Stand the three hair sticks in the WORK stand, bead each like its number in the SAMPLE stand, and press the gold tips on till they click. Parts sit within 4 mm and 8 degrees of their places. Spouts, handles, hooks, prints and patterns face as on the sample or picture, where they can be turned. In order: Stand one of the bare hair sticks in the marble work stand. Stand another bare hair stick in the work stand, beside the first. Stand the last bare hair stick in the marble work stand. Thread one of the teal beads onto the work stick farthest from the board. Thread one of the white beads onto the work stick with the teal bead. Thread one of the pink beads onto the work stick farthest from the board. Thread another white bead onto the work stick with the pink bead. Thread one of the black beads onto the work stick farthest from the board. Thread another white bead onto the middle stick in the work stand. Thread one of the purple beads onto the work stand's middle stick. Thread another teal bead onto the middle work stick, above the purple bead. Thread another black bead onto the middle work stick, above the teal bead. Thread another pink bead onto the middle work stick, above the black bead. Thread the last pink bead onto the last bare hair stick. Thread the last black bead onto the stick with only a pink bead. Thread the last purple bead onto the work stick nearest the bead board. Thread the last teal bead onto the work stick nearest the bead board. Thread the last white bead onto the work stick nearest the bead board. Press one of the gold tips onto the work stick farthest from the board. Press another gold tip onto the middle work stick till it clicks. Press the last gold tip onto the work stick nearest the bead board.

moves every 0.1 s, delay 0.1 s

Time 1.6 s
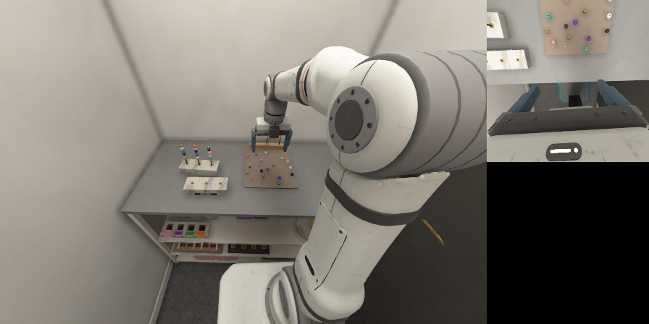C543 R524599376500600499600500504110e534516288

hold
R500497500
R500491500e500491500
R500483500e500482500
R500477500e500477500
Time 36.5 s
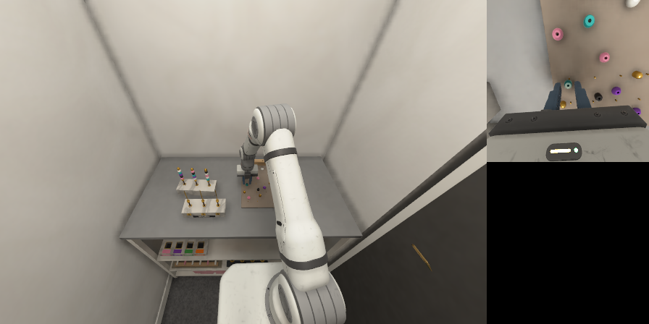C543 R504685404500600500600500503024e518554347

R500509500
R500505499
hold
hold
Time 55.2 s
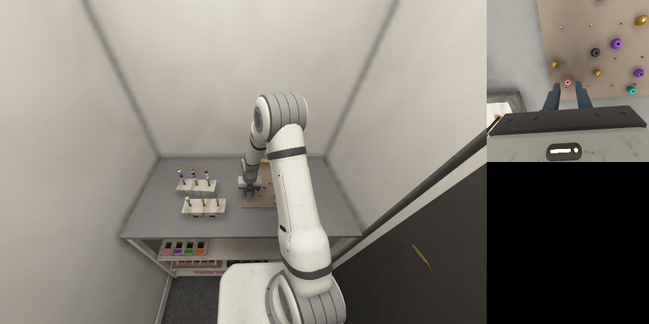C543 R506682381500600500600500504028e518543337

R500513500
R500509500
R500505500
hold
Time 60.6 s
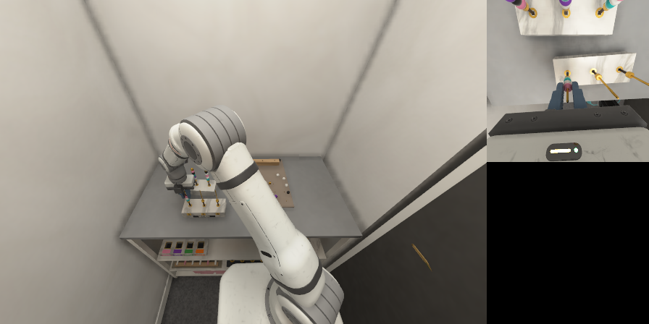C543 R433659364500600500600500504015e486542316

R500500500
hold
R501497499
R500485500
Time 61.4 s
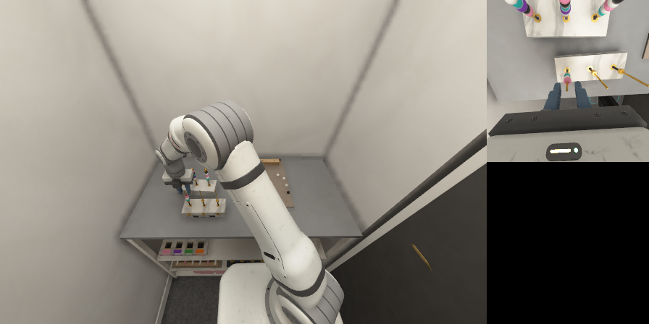C543 R434647365500600500600500504025e492536312

R543489521
R551499525
R552503526
R551507525
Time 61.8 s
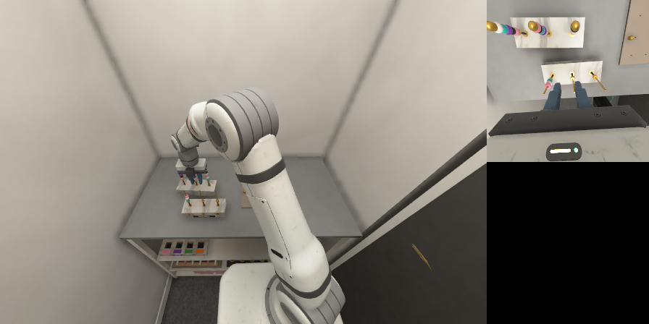C543 R452643373500600500600500504025e502532314

R550511524
R550513524
R550515524
R550516524
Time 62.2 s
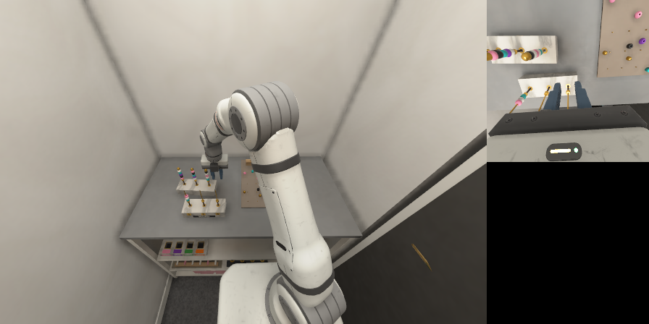C543 R474647384500600500600500504025e510533321

R550516524
R549516524
R549516524
R549516524
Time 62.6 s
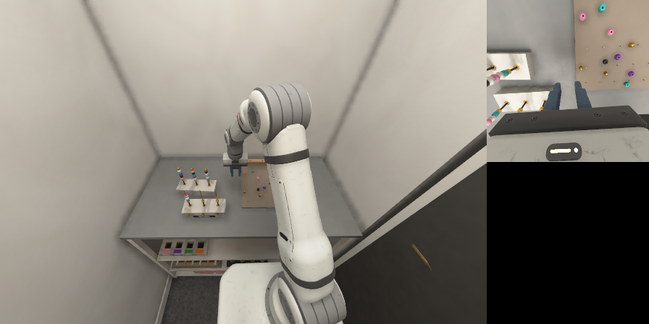C543 R494654395500600500600501504025e518536329

R549515524
R550516524
R550516524
R549516524
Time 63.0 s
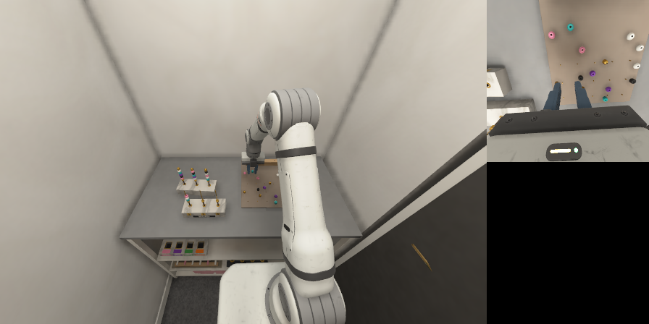C543 R516661405499600500600501504025e528542338

R549515524
R549516524
R549516524
R546517522
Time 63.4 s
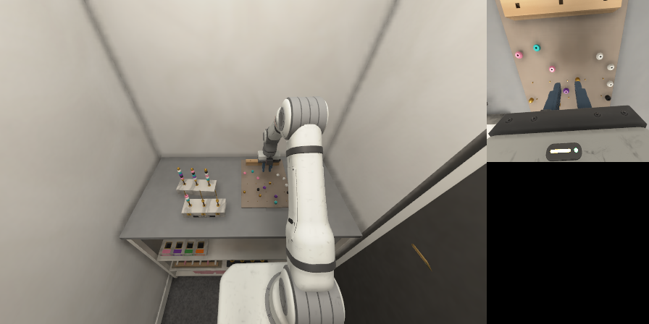C543 R536668416499600500600501504025e538550346

R540518519
R527519513
R515518507
R505512503
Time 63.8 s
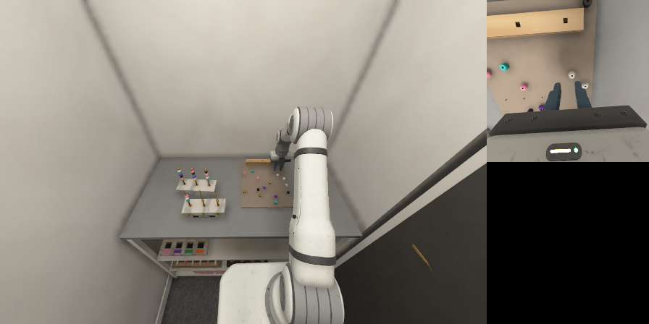C543 R551676423499600500600501504025e545559352

hold
hold
R500499499
hold
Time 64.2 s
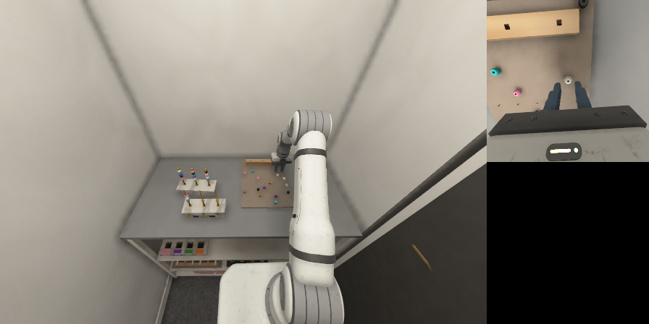C543 R552678423500600500600500504025e545559353

hold
R500507500
R500515500
R500519500
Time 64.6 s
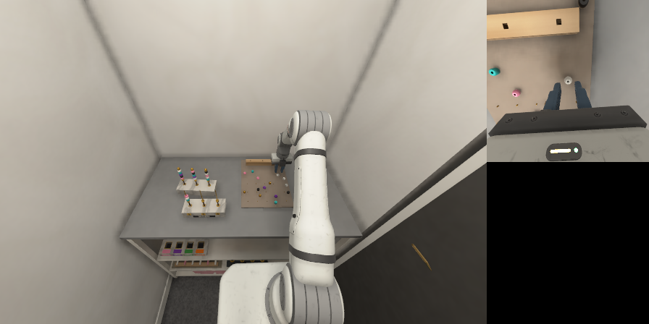C543 R552681423500600500600500504025e545561354

R500517500
R500513499
R500510499
hold
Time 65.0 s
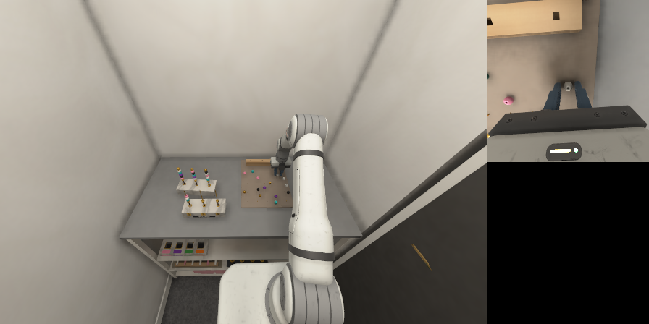C543 R552687423500600500600500504025e546565356

R500501500
R500500500500500500490
hold
hold
hold
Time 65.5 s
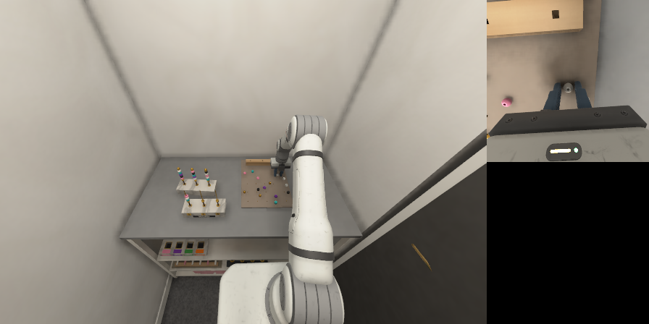C543 R552688423500600500600500504018e546565356

hold
hold
R500487500
R498475499
R492469495
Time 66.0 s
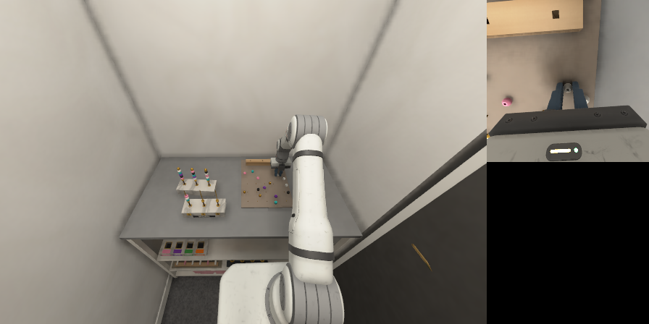C543 R552684423500600500600500504017e545562354

R483471491
R469475486
R458479479
R452482476
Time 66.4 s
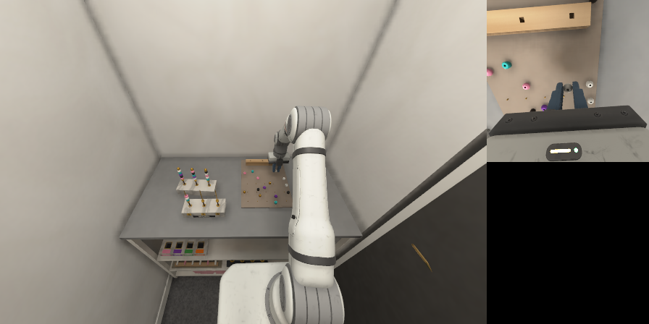C543 R542673418500600500600500504017e538552347

R452482477
R452483477
R452483476
R452483476
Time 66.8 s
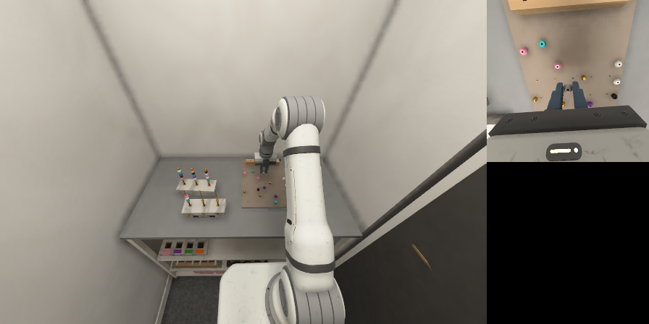C543 R522666408500600500600500504017e528543339

R453483477
R453483477
R452483477
R452483476
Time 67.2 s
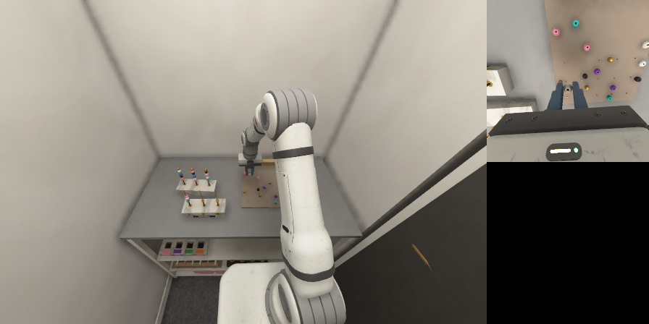C543 R502659398500600500600500504017e519537330

R452482477
R452483477
R452483477
R452483476
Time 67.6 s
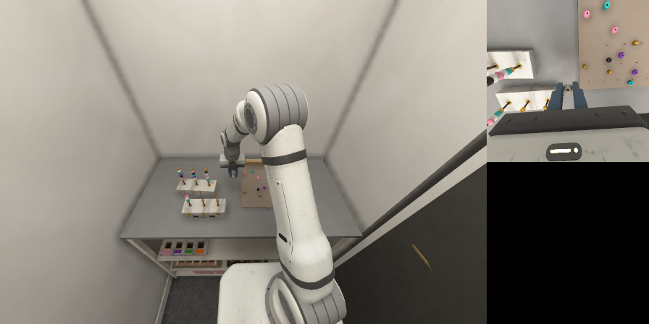C543 R481651388500600500600500504017e511533322

R452483476
R452484477
R452485477
R452487476
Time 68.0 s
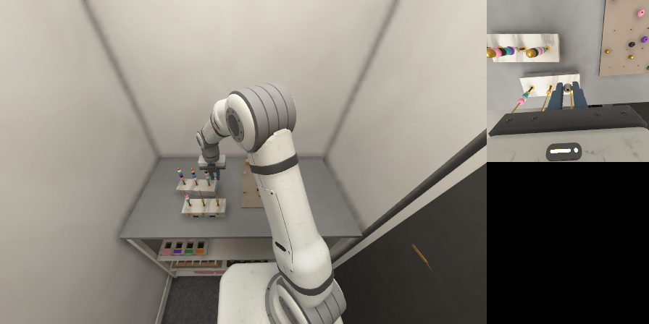C543 R461644378500600500600500504017e503532315

R451489476
R452492476
R455494479
R466500484
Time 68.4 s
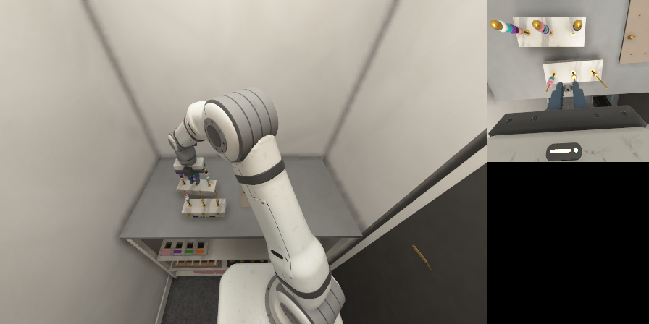C543 R441640368501600500600499504017e495533311

R479505489
R491504495
R497501499
R500500500
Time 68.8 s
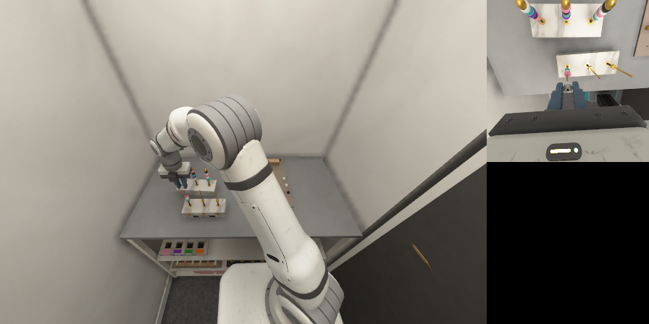C543 R433641364500600500600500504017e492535310

hold
R500501500
R500507500
R500513500
R500513501
